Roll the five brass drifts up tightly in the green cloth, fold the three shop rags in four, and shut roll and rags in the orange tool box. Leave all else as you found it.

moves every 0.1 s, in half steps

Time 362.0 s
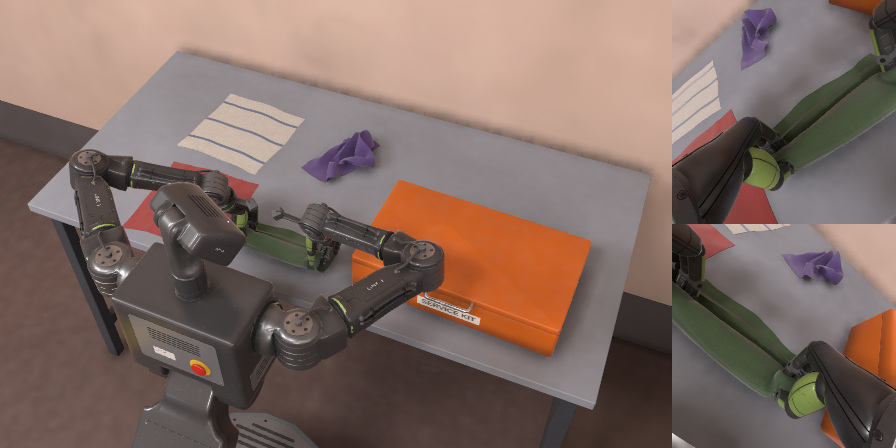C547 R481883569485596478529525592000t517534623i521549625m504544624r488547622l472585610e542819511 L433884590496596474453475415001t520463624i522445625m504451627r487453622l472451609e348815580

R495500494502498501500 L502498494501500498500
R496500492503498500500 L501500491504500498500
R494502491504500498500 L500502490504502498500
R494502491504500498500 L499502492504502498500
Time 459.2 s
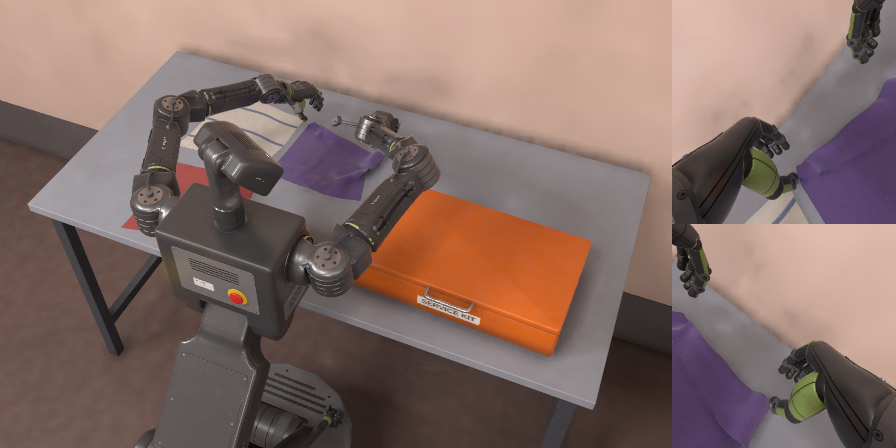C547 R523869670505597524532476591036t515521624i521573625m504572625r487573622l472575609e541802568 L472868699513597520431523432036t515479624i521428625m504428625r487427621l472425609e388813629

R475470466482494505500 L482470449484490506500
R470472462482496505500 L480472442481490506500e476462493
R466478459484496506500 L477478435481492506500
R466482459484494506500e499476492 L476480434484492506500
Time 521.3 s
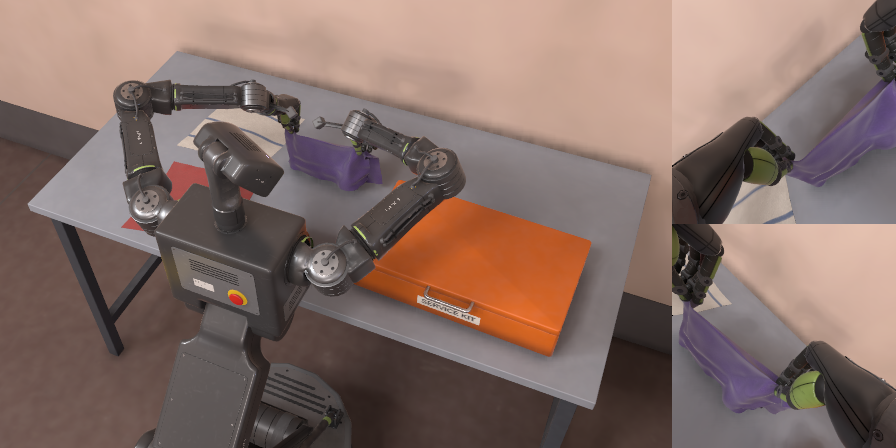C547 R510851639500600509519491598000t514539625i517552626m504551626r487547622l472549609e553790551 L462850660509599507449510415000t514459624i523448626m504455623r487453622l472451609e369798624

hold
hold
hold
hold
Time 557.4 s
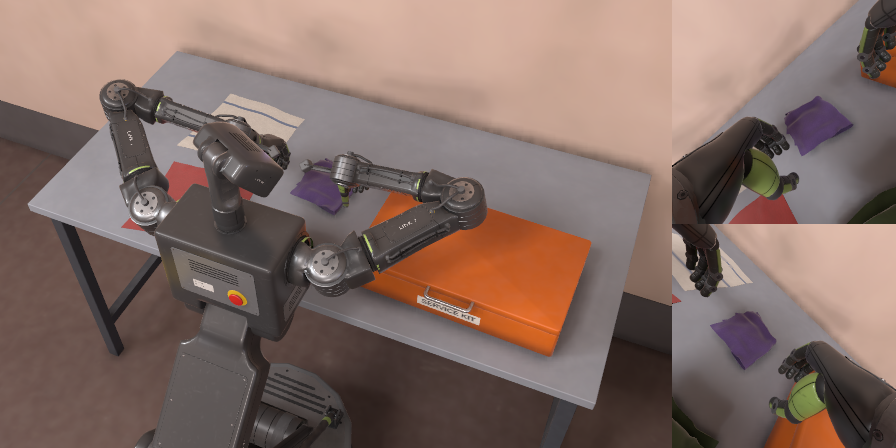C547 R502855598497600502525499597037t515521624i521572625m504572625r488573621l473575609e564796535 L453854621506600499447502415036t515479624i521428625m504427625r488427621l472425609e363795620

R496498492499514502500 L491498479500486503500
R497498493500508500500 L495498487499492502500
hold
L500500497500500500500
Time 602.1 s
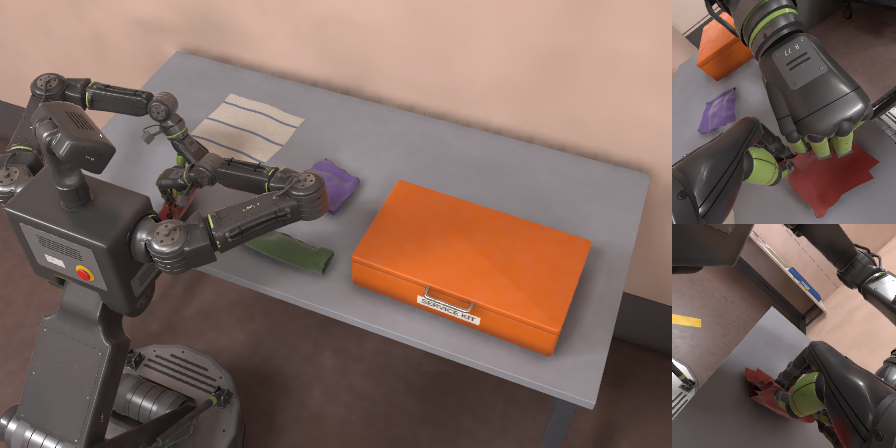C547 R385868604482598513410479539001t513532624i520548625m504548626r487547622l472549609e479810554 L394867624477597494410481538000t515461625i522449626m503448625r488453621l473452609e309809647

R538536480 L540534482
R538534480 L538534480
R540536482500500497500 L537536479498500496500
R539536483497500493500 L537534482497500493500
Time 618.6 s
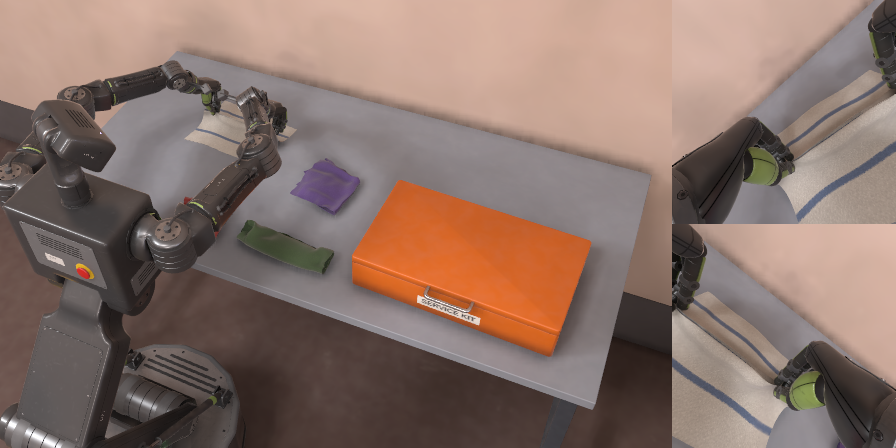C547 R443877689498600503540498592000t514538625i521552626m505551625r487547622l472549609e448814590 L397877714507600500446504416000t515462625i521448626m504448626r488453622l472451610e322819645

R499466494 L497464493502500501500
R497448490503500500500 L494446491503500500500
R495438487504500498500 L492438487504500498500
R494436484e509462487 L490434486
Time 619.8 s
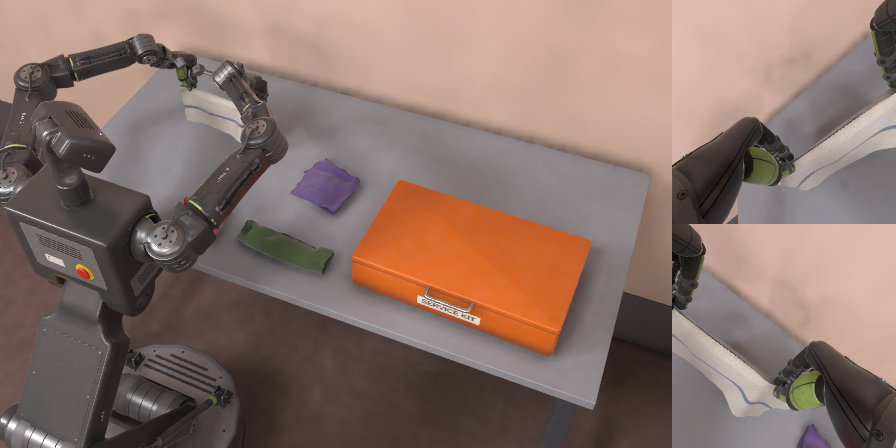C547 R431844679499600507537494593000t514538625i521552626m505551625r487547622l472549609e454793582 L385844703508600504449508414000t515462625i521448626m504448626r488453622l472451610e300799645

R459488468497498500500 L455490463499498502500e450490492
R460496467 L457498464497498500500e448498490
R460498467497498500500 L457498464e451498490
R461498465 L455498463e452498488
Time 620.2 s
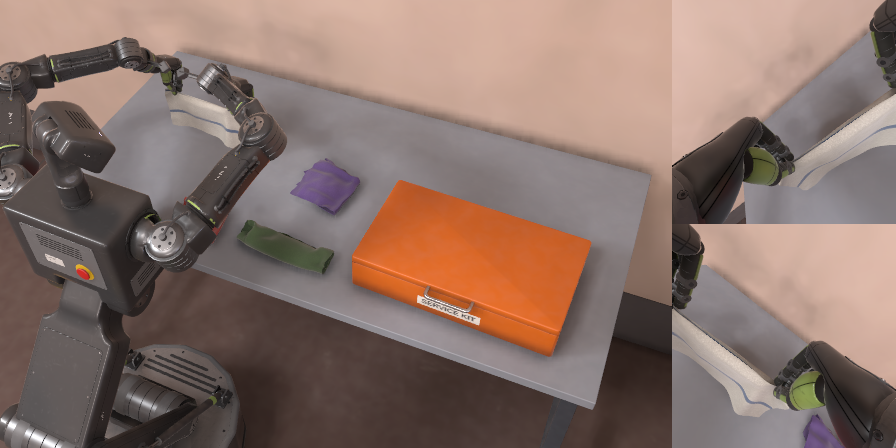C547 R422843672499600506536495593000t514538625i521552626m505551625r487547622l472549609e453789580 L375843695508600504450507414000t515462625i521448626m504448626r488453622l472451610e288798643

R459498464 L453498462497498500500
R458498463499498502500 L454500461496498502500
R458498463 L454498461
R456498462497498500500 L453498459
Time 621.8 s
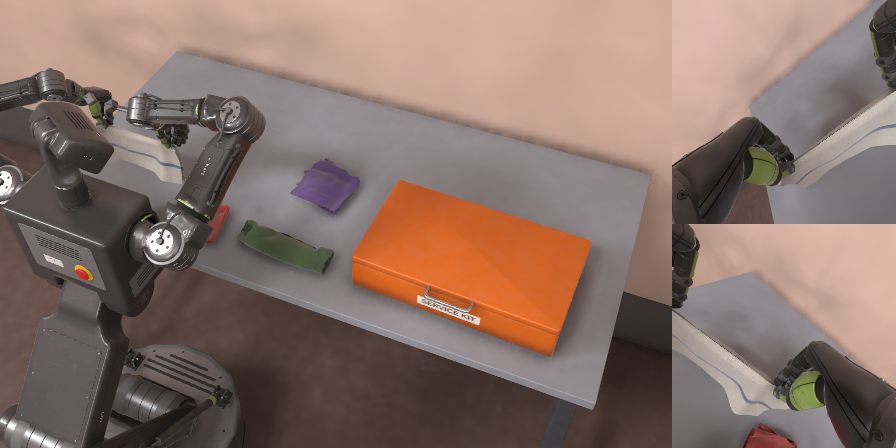C547 R381843638497600502532499595000t515538625i521552626m505551625r487547622l472549609e442778582 L333843658507600500454503411000t515462625i521448626m504448626r488453622l472451610e245807618

R483500478 L478498479498500503500
R492498487 L488498489
R499498494
hold
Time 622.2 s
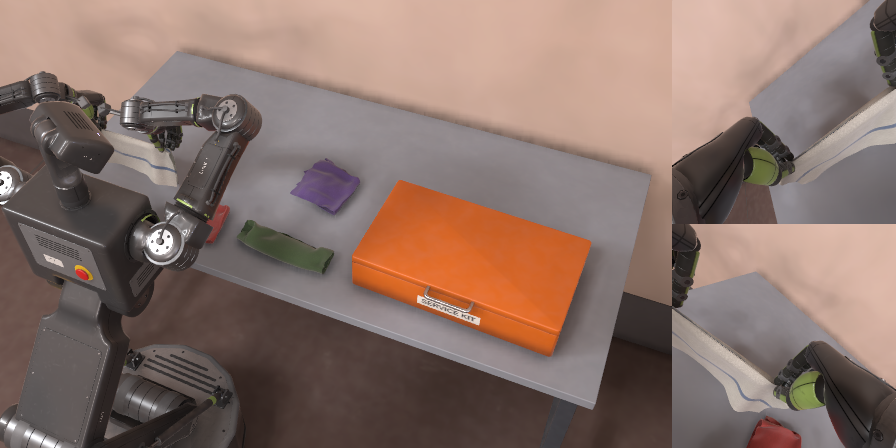C547 R378843635497600502532499595000t515538625i521552626m505551625r487547622l472549609e441777582 L330843656506600499454502411000t515462625i521448626m504448626r488453622l472451610e243808615

hold
hold
hold
hold
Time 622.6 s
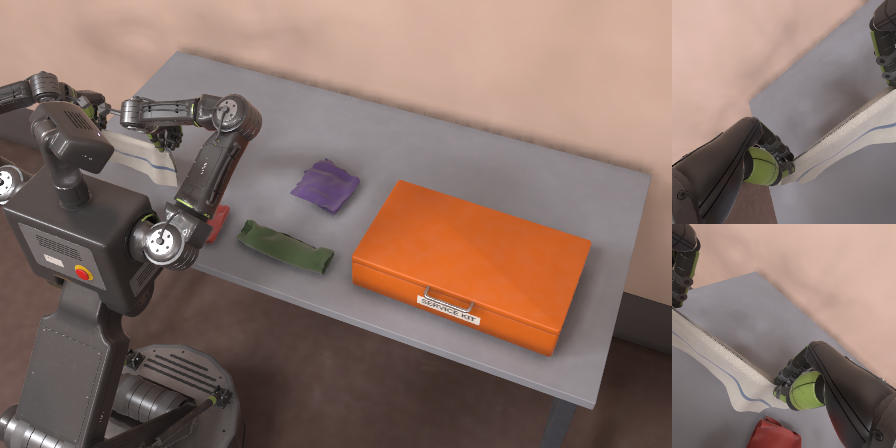C547 R378843635497600502532499595000t515538625i521552626m505551625r487547622l472549609e441777582 L330843656506600499454502411000t515462625i521448626m504448626r488453622l472451610e243808615

hold
hold
hold
R505508503 L502506504
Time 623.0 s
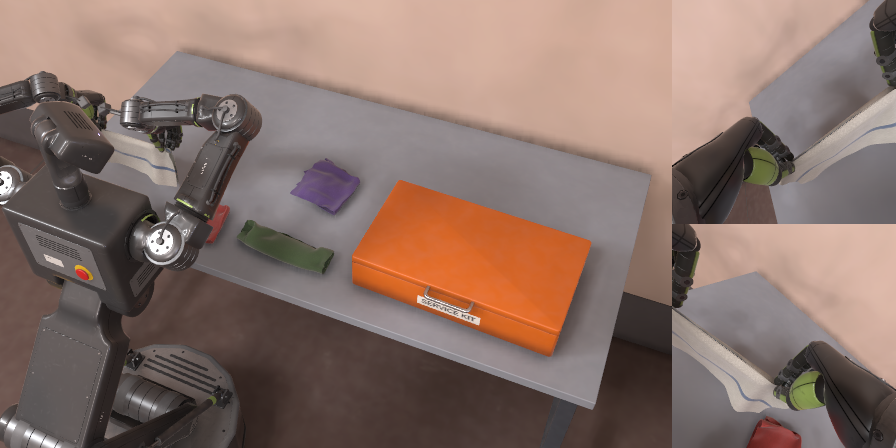C547 R378843636497600502532499595000t515538625i521552626m505551625r487547622l472549609e441777582 L330843656506600499454502411000t515462625i521448626m504448626r488453622l472451610e243808615

R509518509 L505516511
R512530518 L509528519
R513536524e501520513 L512536525
R516538529499500502500e501522513 L513538531
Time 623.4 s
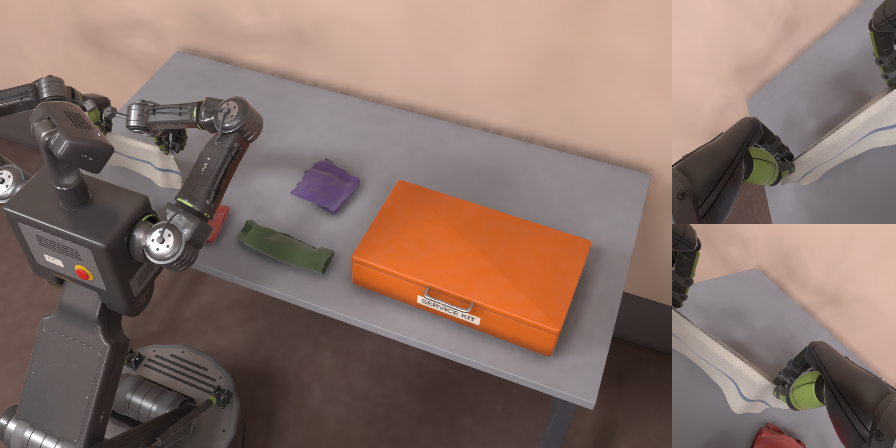C547 R380850640497600501532500595000t515538625i521552626m505551625r487547622l472549609e441781584 L332850660505600499454502411000t515462625i521448626m504448626r488453622l472451610e244809617

R517536532 L515536535499500502500
R519534533497500500500 L515534535
R519532533 L515532535497500500500e524494522
R520532534497500500500 L515534535497500500500
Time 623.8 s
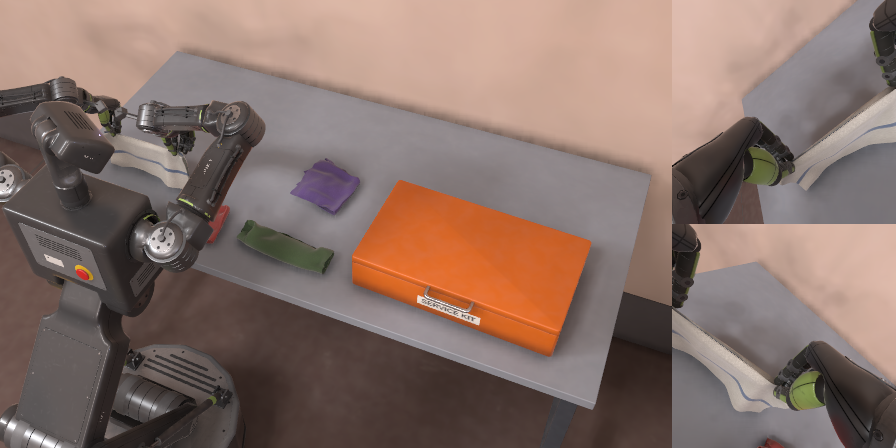C547 R383858647496600499532502595000t515538625i521552626m505551625r487547622l472549609e441786587 L335857668505600496454499411000t515462625i521448626m504448626r488453622l472451610e249809622

R517534534496500502500 L516532536499500502500
R517536534 L516534533498500503500
R519536533499500502500 L516536533496500502500
R517536532496500502500e496524512 L514536532
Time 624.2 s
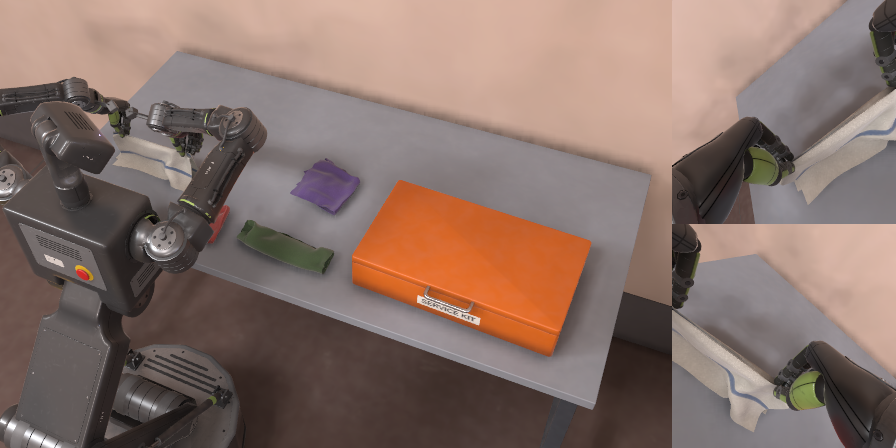C547 R386865654495600497532504595000t515538625i521552626m505551625r487547622l472549609e441793590 L338864674504600494454496411000t515462625i521448626m504448626r488453622l472451610e254808627

R515536530 L514536532499500502500
R517536532497500500500 L514536532496500502500
R517536532496500502500 L514538532496500502500
R517536532496500502500 L516536533496500502500
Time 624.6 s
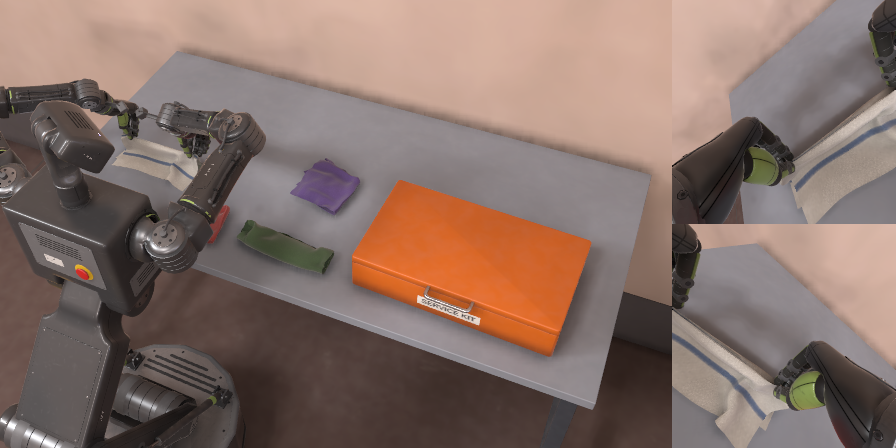C547 R389873661494600494532508594000t515538625i521552626m505551625r487547622l472549609e440799593 L341872681502600491454493411000t515462625i521448626m504448626r488453622l472451610e260810632

R517536532496500502500 L516536533496500502500
R517536534495500504500 L515536535495500504500
R517534534495500504500 L515534535496500502500
R517528532 L515528530497500500500
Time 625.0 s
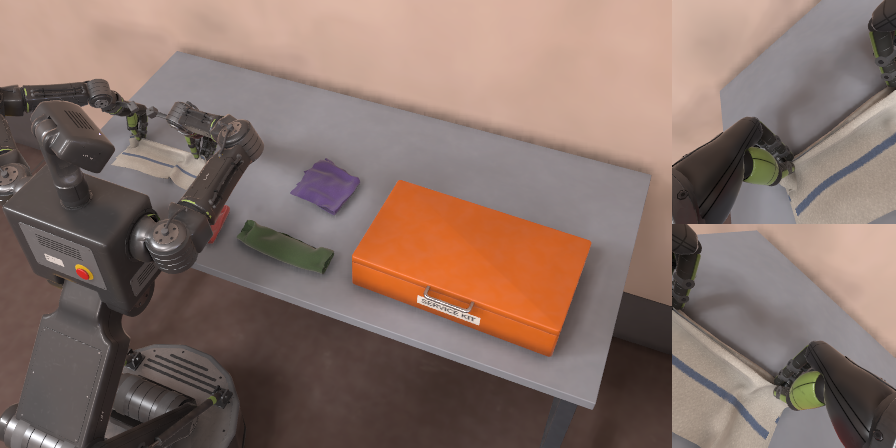C547 R392881669491599489532513594000t515538625i521552626m505551625r487547622l472549609e438807595 L344881689501599487454489412000t515462625i521448626m504448626r488453622l472451610e267812637

R515520528 L513520526499500502500
R513512519500500500500 L509512521
R510508514 L507508515e520498509
R505504506e489500505
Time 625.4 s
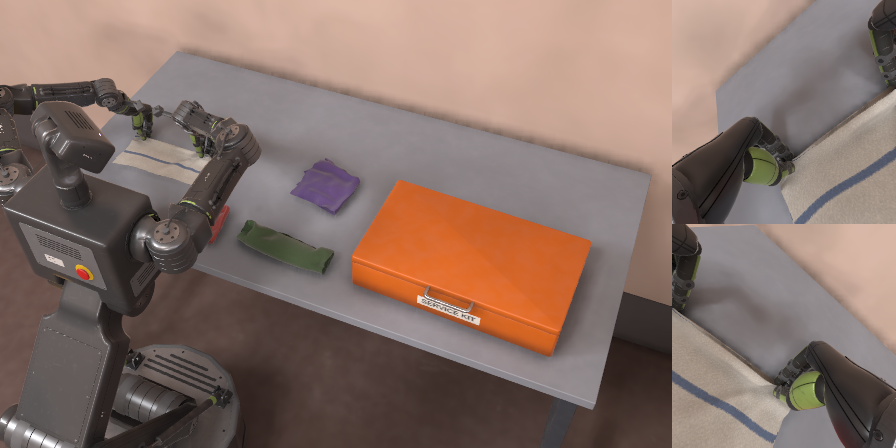C547 R394884673491599489532514594000t515538625i521552626m505551625r487547622l472549609e436811596 L346884693500599486454488412000t515462625i521448626m504448626r488453622l472451610e272813639

Re492496504 L502498501
hold
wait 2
Ri499488496 Lm500506497
Rt502512495i500495498m500501499r500506501l499505501 Lt501487495i500506498m500500498r499494501l499494501
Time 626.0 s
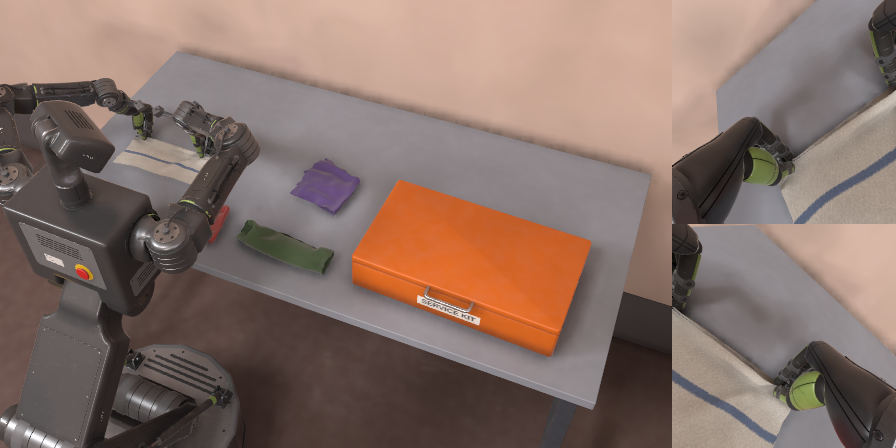C547 R394885673491599489532513594000t515538625i521552626m505551625r487547622l472549609e435810597 L346884694500599486454488412000t515462625i521448626m504448626r488453622l472451610e273812640

Rt501497498i500509500m499512500r499515501l498514501 Lt500503498i501491500m500489499r499487501l498485501
Rt500486499i500517500m500515500r500522500l499520500 Lt500514499i500483500m501485499r499478500l500479500
Rt500482500i500519499m500515500r500515500l501519499 Lt499518500i500481500m501485500r500483499
Rt500486501m500511500r501509499l502511499 Lt499514500i500487499m500489500r501489499l501492499
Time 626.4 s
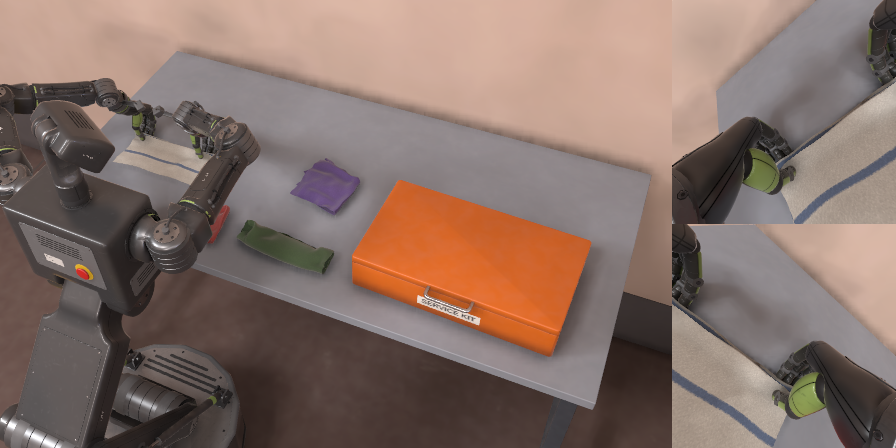C547 R395885673491599489532513594023t515527624i521566626m504565625r487567622l471568610e435810597 L346884694500599486454488412023t515472624i521434626m504434625r487434622l471431610e273812640

Rt500495500i500505499r501505499l501506499 Lt500505500r501495500l501495499
Rt500499500i500501500
Rl500501500 Lr500498500
hold
hold
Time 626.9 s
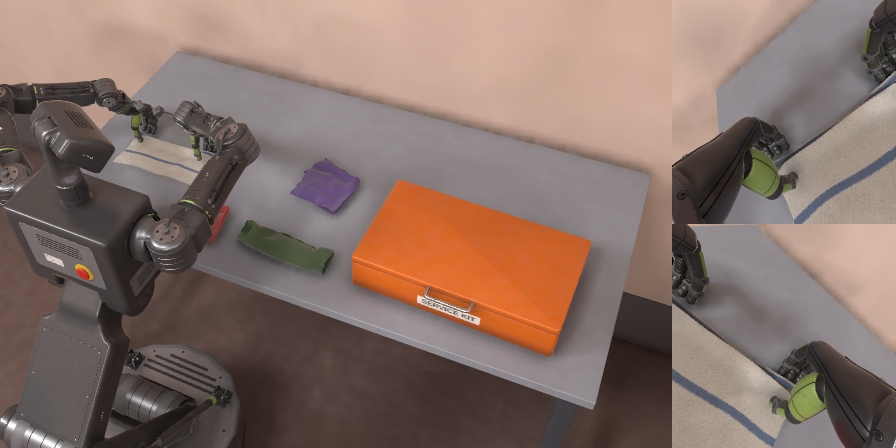C547 R394885673491599489532513594035t515522624i521572625m504572625r488571621l472574609e435810597 L346884694500599486454488412034t515478624i521428625m504428625r488428622l472427609e273812640

R501480498t500494500i500507500m500506500r500507500l500507500 L501480498t500507500i500494500m500494500r500493500l500493500
R501464498500498500500t500492500i500508500m500508500r500508500l500508500 L501464498t500508500i500492500m500492500r500492500l500492500
R502458497501494498500 L501458496501506498500l500493500
R501464496503486500500 L501462496500514497500
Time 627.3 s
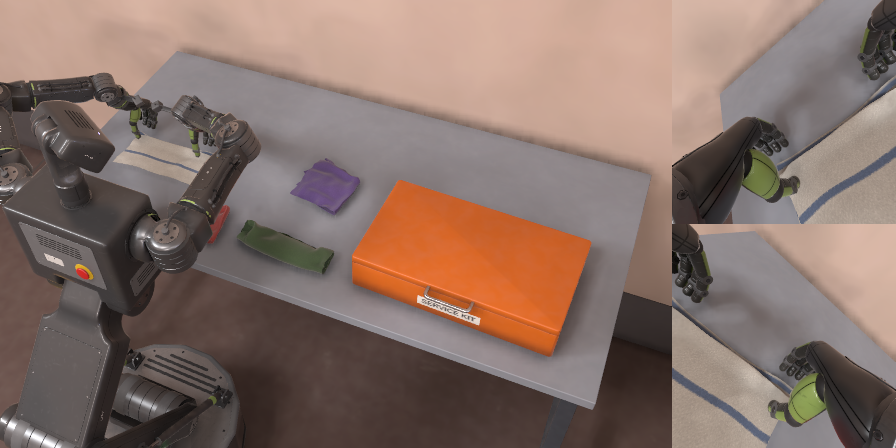C547 R395879674492599489530513595048t515515624i521579625m504579625r488579621l472581609e436807596 L346879694500599487453489413048t515484624i521421625m504421625r488421622l472419609e272810639

R498472496503476500500 L501472498500522497500
R498484496503470500500 L500480500500530497500
R497490493504466501500 L501488498500534497500
R497490490504466501500 L501490498501534496500
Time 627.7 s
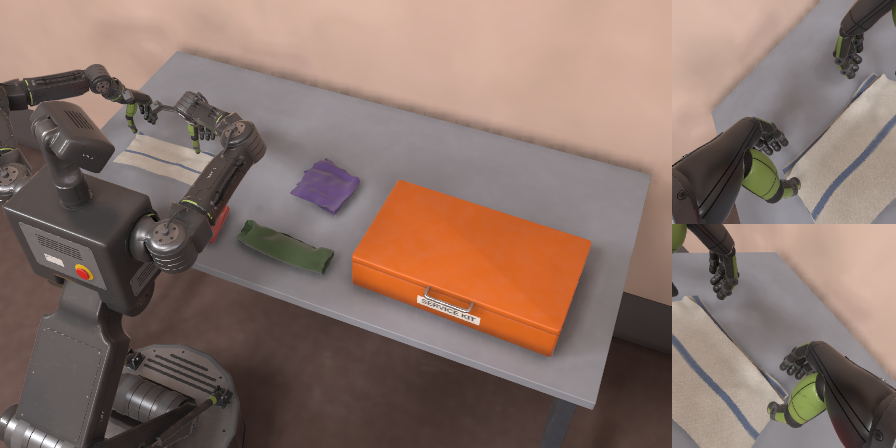C547 R394875673494599490513511599050t515514624i521579625m504580625r488579621l472582609e440807594 L346875694500599486438489422050t515485624i521421625m504420625r488420622l472418609e270811638

R498488489506466499500e519500491 L501490496499534494500
R496488488506466499500e515498493 L501488496499534494500
R495490487503466500500 L501490496500534497500
R493492485503464500500 L502490497500536497500
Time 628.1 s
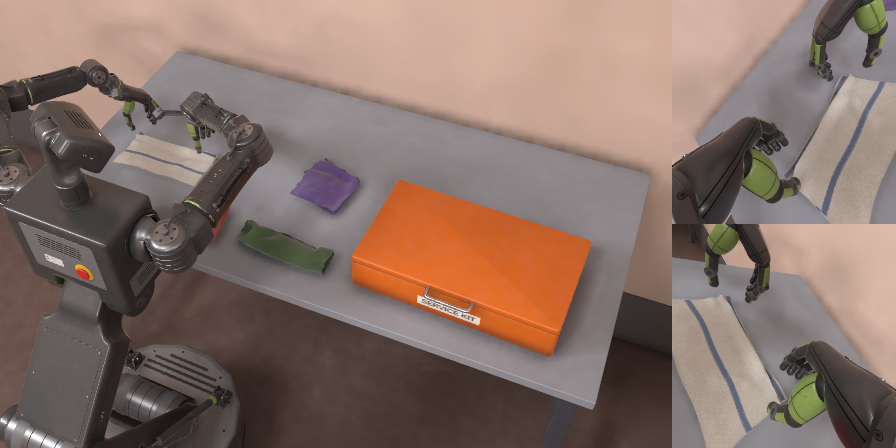C547 R393873671498600492484507598050t515514624i521579625m504580625r488579621l472582609e444807592 L346873694499599486418491443050t515485624i521421625m504420625r488420622l472418609e270814638

R493492485504466501500 L502492497500534497500
R493492483504466501500 L502492497501534496500
R489492480504466501500 L501492496499534494500
R489494478506466499500 L501492496499534494500
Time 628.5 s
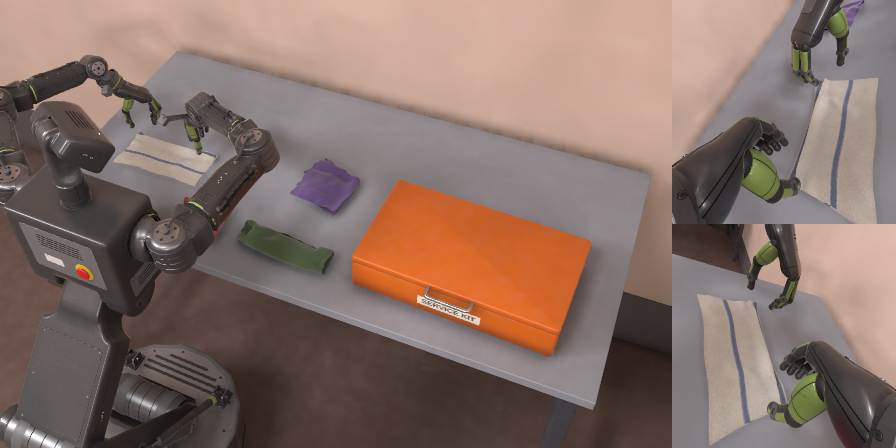C547 R391872668499600495459504591050t515514624i521579625m504580625r488579621l472582609e448809590 L346871693499599486406494466050t515485624i521421625m504420625r488420622l472418609e273817640

R491494479504466498500 L501494496500534497500e524506512
R489494478503466500500 L501494496500534497500
R488494475504466501500 L501494496500534497500
R488496472504466501500 L502496494501534496500
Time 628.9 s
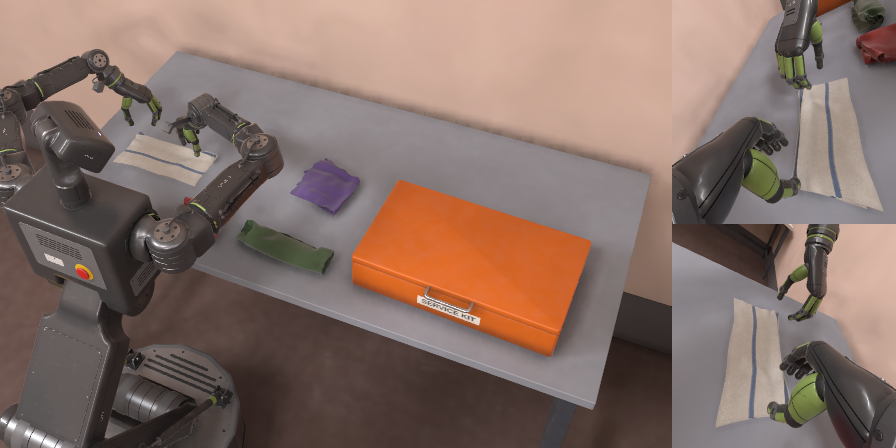C547 R389871664501600499437502578050t515514624i521579625m504580625r488579621l472582609e451812588 L346871693498599486400496491050t515485624i521421625m504420625r488420622l472418609e278818642

R487496474503466500500e504514498 L503496495501534496500
R485496472503464500500e500510500 L501496496500534497500
R486496471506464499500 L502496494498534496500e542502513
R486496468506466499500 L502496494500534497500
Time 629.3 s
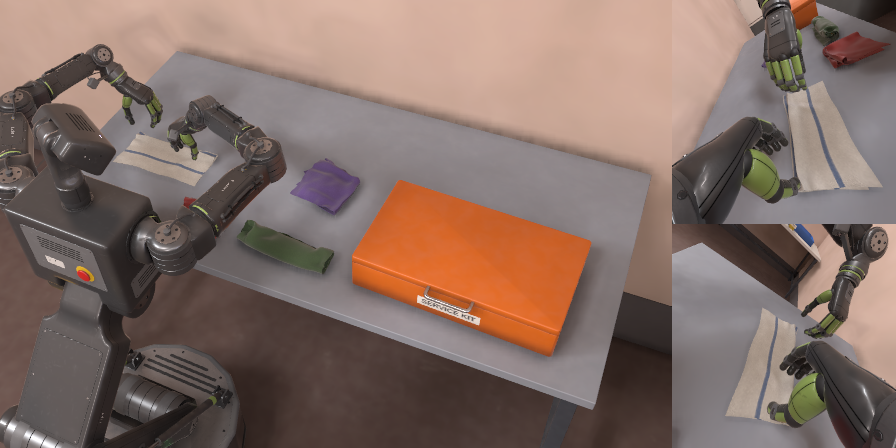C547 R385871658502600502419500558050t515514624i521579625m504580625r488579621l472582609e453814587 L346871692497599486401500517050t515485624i521421625m504420625r488420622l472418609e285820644

R487494474503470500500 L503494495500530497500
R488502475500476500500 L502502494500524497500
R489498480503482500500 L501496496500518497500
R492498484503486500500 L501496496500514500500
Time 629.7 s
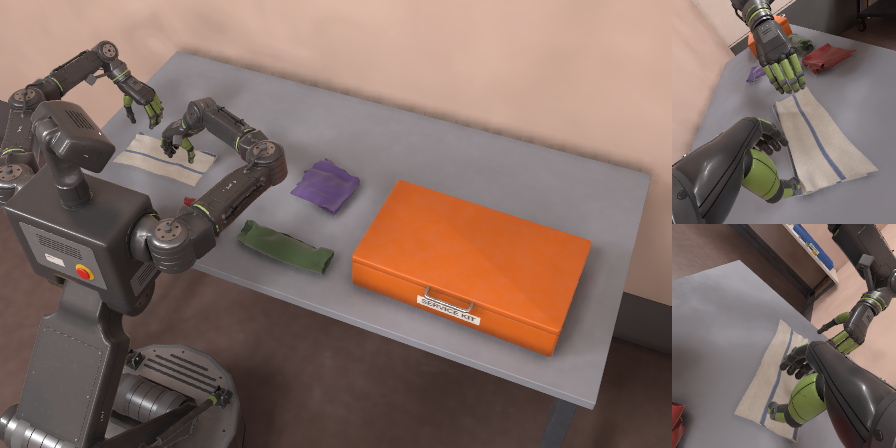C547 R383871654502600505409499542050t515514624i521579625m504580625r488579621l472582609e453816587 L347870692497599486407503536050t515485624i521421625m504420625r488420622l472418609e291820646

hold
R501498496
L500498497500500500500
hold
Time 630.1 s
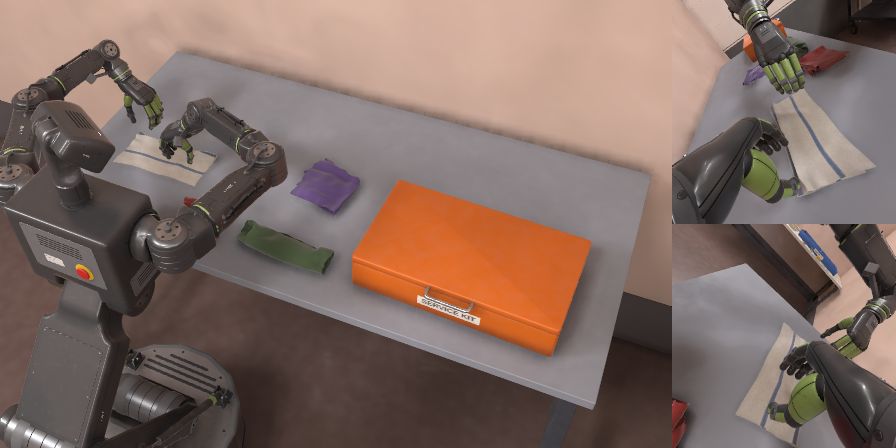C547 R382871653501600505408499539050t515514624i521579625m504580625r488579621l472582609e453817587 L347870692497599486408502539050t515485624i521421625m504420625r488420622l472418609e293820646

R500498497
R494498501 L509496494
R487498505 L519498491
R479500509 L529500486
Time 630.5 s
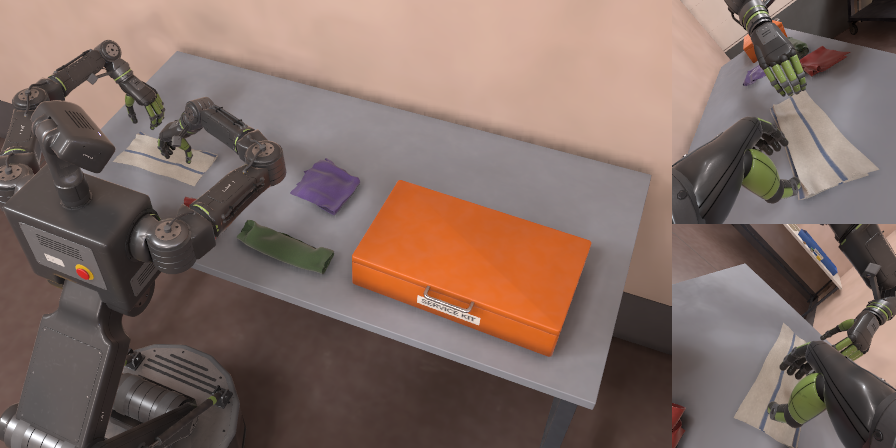C547 R381871654501600505408499539050t515514624i521579625m504580625r488579621l472582609e452817588 L349870691497599486408502539050t515485624i521421625m504420625r488420622l472418609e294820646

R474504513 L536502484
R471506514 L538504485
R474506513 L538506485
R476508513 L532508486
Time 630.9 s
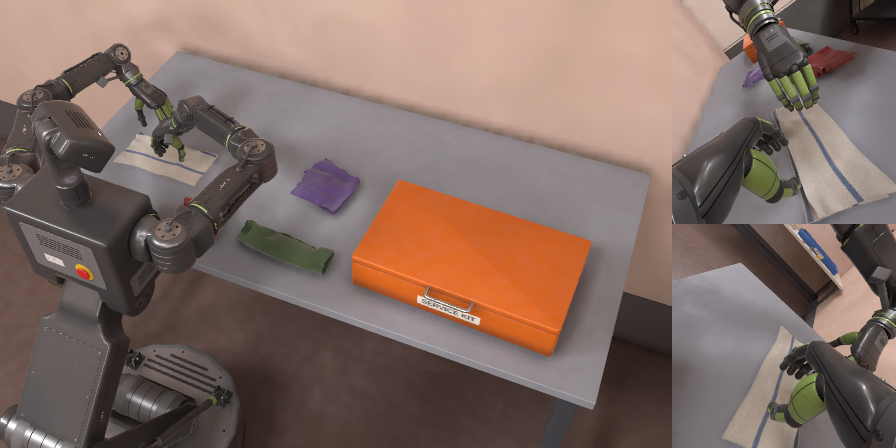C547 R375872657501600505408500539050t515514624i521579625m504580625r488579621l472582609e446818592 L355871689497599486408502539050t515485624i521421625m504420625r488420622l472418609e296821646

R475510512 L532510486
R475512512 L529512486e519502504
R478512511 L529514486
R479514509 L528512488
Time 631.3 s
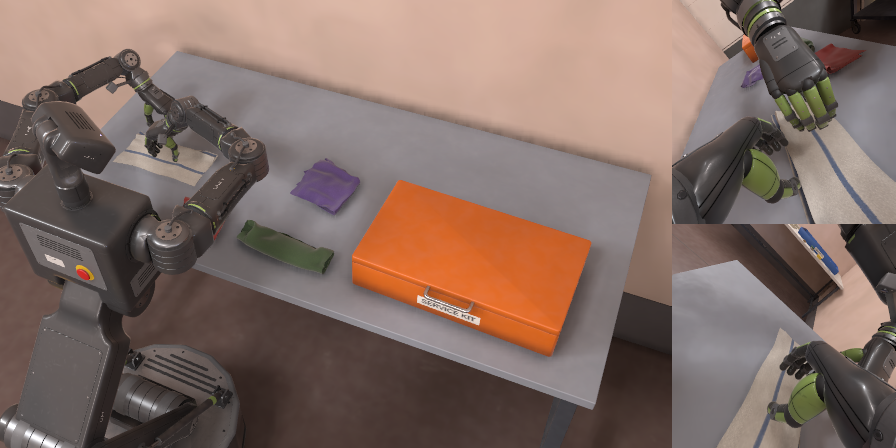C547 R370875660502600505408500539050t515514624i521579625m504580625r488579621l472582609e440821595 L362875687496599486408502539050t515485624i521421625m504420625r488420622l472418609e299822647

R479514509 L525514488
R481516509 L522516489
R481518509 L521518491
R483522507 L522522489
